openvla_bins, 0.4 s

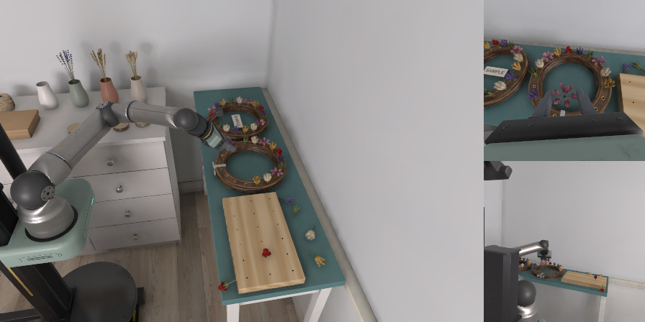R -46 -63 1245, 63 34 70, 42 61 -67, 46. Base. Camera 928, 2 -74 -67

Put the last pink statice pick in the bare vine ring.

102 108 170 129 114 117 102 128 128 128
